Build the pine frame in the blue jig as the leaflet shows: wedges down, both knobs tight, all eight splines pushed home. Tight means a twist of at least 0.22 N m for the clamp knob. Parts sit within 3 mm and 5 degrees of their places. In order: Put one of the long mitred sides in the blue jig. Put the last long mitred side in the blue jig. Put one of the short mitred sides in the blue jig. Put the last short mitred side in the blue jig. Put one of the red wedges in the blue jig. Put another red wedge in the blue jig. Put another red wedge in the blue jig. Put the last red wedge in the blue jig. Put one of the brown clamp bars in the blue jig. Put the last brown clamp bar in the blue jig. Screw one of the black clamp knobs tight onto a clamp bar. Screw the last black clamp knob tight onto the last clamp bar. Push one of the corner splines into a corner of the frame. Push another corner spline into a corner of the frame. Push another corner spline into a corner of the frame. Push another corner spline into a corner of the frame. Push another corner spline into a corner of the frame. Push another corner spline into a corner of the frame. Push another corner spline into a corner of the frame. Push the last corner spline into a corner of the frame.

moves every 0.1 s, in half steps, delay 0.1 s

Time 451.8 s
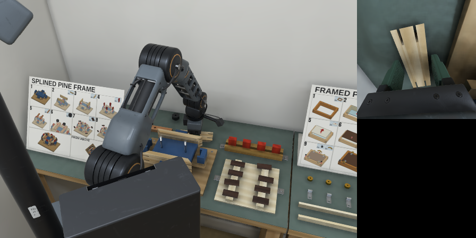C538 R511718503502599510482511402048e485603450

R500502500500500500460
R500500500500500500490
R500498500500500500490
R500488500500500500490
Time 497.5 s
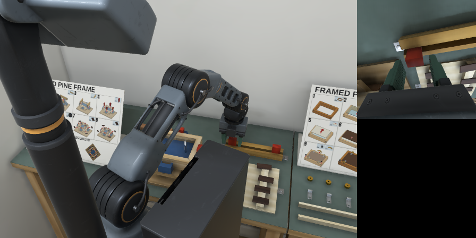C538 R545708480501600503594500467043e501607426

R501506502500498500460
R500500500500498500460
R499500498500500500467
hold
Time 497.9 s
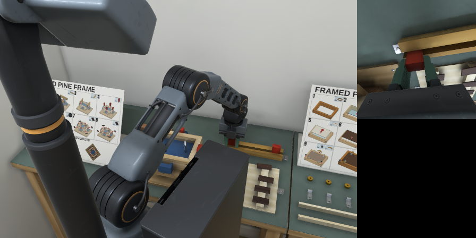C538 R545709481502600503595500468029e501607426

R499498498
R499486498
R499470498
R497442499
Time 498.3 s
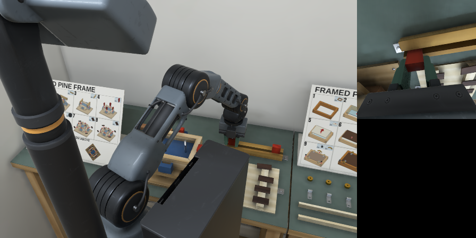C538 R545706480501600503595500467029e501606425

R490418495
R469402482
R449402470498500501500
R428416458
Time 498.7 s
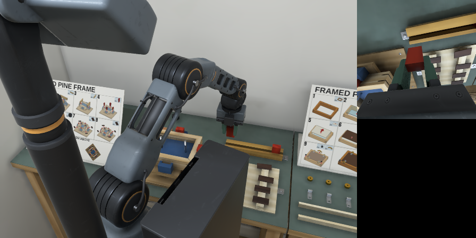C538 R539687477502600503595499467029e494592418

R412434448
R402452441
R397464438497500503500
R394472437
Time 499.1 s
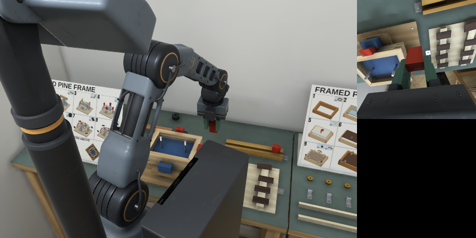C538 R519675465501600503595499467029e480577405

R394478437
R394484437498500501500
R397490438496500501500
R407502445
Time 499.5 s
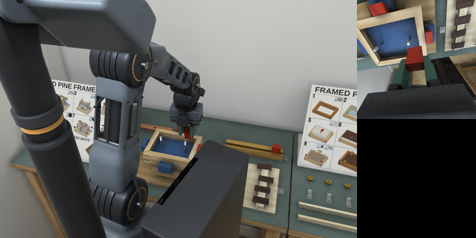C538 R497671452501600501595499467029e468569391

R420516454
R438532463499498503500
R454544473
R474544485
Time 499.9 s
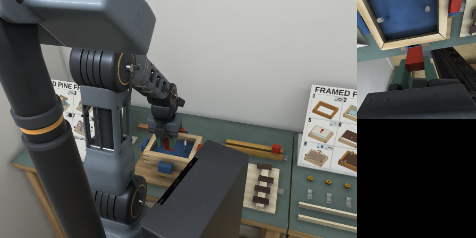C538 R483677444501600500595500468029e464568386

R487534493
R497518499
hold
hold
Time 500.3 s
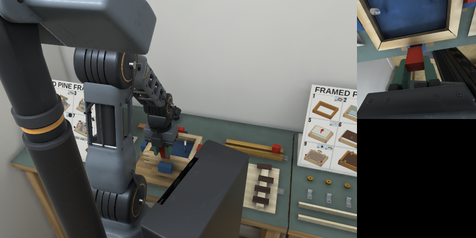C538 R481682443500600500595500468029e464569389

R500500500
R500502500
R500514500498500501500
R500526500
R501536502
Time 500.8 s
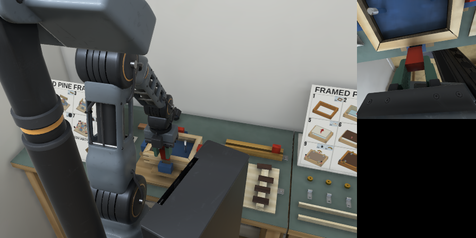C538 R481685443500600500595500468029e465569392

R501542502
R501540502
R501534504
R501524502
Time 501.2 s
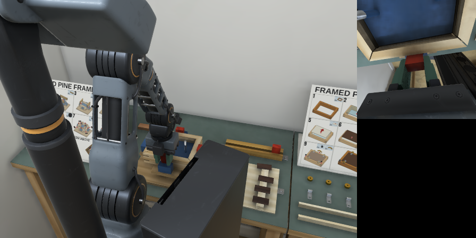C538 R481693444500600499595500468029e467572400

R501518502
R500510500
hold
R500504500
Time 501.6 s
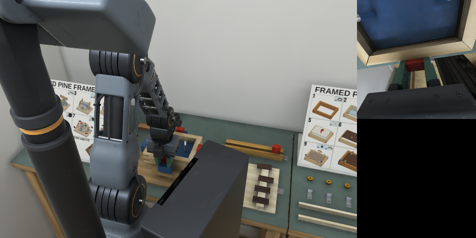C538 R482695444500600500595500468029e468573401

R500500500498502501510
R500500500498502501509
R500500500500500500500
hold
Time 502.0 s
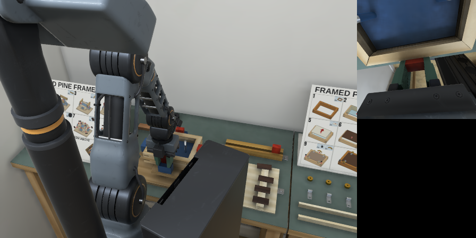C538 R482694444500600499595500468030e468573401

hold
hold
hold
hold
R500486500
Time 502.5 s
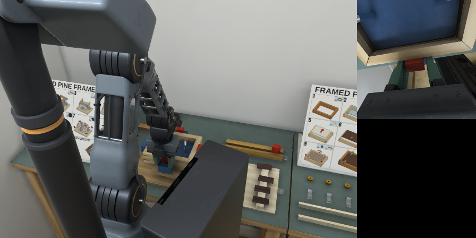C538 R482695444500600500595500468038e468573401

R500472500500500500512
R502456499500504500500
R506444500500512500500
R520434504500528500500
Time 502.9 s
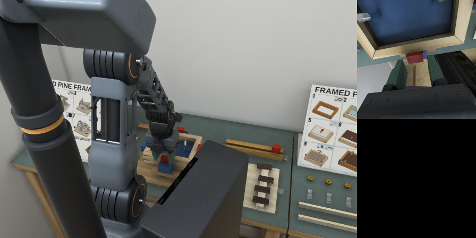C538 R482686444500600500593500464050e466570393

R538430509500544500500
R559446515500560500500
R577468518500572500500
R588494521500578500500
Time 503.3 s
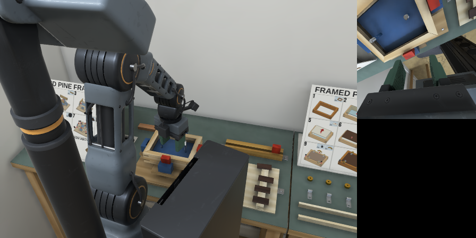C538 R494674447500600500571500429050e467569389

R593508521500578500500
R593520523499578498500
R595526523501578497500
R597530522502578499500
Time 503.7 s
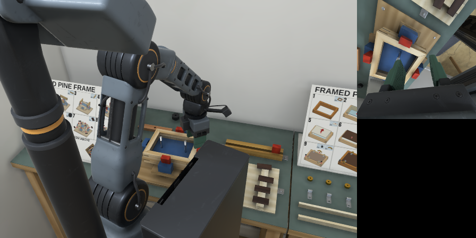C538 R514678451500600500520500402050e477573398

R597528522502580499500
R596528524502580499500
R596530524502578499500
R597530522502578499500
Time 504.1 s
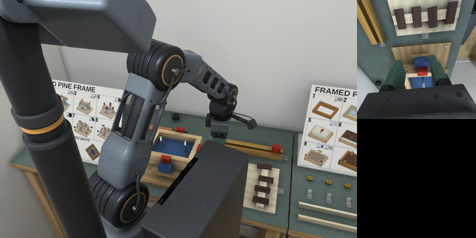C538 R534683456500600501462501407050e489581406

R597530522502578499500
R595528523500578500500
R596528524500578500500
R596530524502578499500
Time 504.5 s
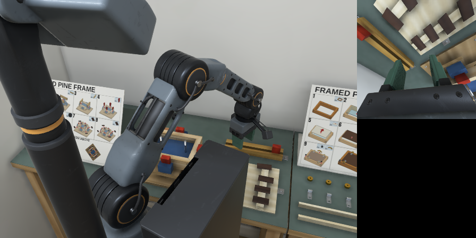C538 R555689460500600501418501443050e502593412

R593530523502578499500
R591532522502578499500
R586532521502576499500
R575532518503570501500
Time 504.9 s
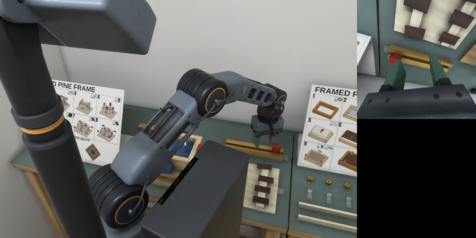C538 R574695464500600502400500497050e514610416

R559532515503560501500
R537528511502544499500
R519522507502530499500
R508510504
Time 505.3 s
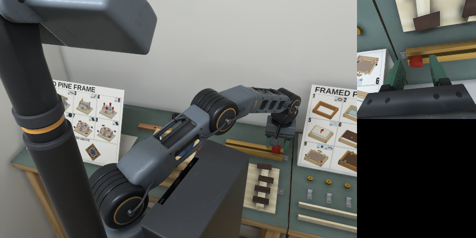C538 R583701466500600503405499532050e519622417

R503504501499504498500
hold
hold
R500506500500498500492
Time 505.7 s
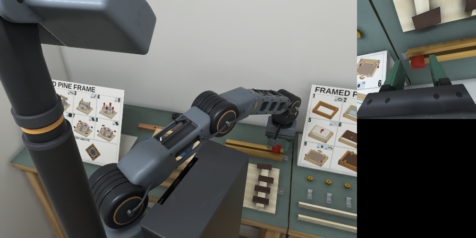C538 R584702467501600503406500534050e519623417

R500516500
R499524503
R499528503500498500500
R499526503
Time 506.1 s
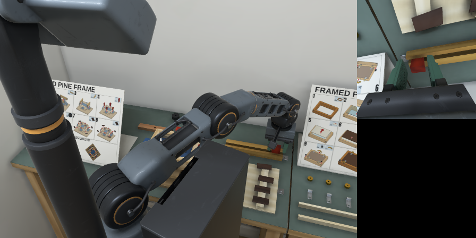C538 R584706467501600503405500533042e519626418

R501520502500498500460
R501510502500498500460
R500504500500500500467
hold
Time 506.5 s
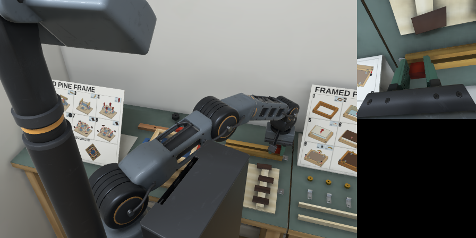C538 R584709467501600503405500532029e520628418

R500500500
R500488500
R500476500
R498464501500498500500
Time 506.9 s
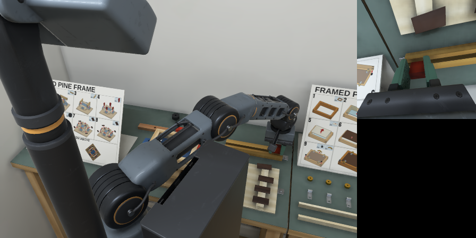C538 R584706467501600503405500532029e520627418

R497462499500494500500
R489458499500478500500
R479452500499460498500
R461450504499442498500
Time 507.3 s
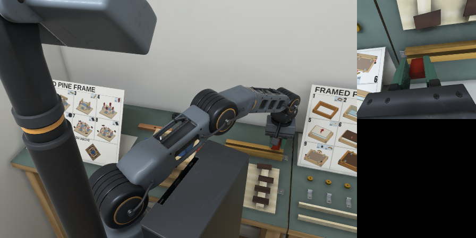C538 R582697467501600503401501517029e517619417

R447454504497428499500
R436462503497422499500
R430468503497422499500
R427474502499422498500
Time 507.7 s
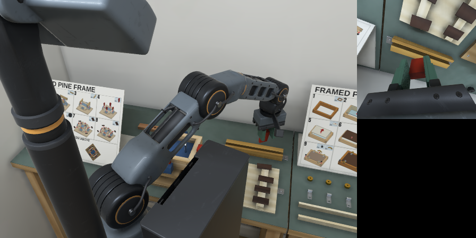C538 R569689468501600502407502462029e509604416

R425476502499422498500
R423478503497422499500
R424480505497420499500
R424480505498420501500
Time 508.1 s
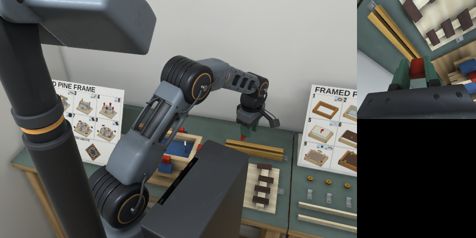C538 R552684469502600502444503417029e500593415

R423480503498422501500
R423480503498422501500
R424480505499422498500
R424480505499422498500
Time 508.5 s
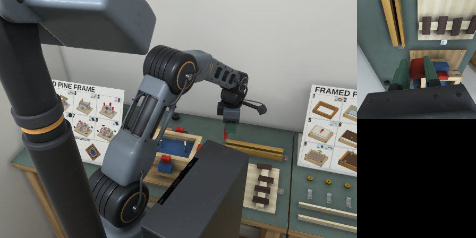C538 R536680470501600502498502400029e490586412

R423480503498422501500
R424480505498422501500
R424480505498422501500
R424480505500420500500
